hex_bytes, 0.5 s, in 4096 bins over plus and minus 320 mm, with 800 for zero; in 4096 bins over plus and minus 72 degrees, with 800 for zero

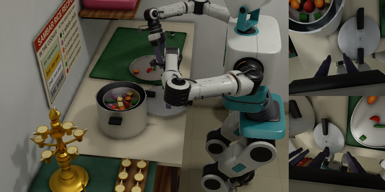R 79 1036 1572, 25 88 -40, 37 29 88, 80. L 91 1069 1301, -1 100 0, 25 1 97, 50. Base. Camera 1190, -2 62 78, 100 3 0

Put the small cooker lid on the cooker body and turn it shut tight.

8A7714837A27693B0E6007B2AD58DF7FE80983C9C8800800800
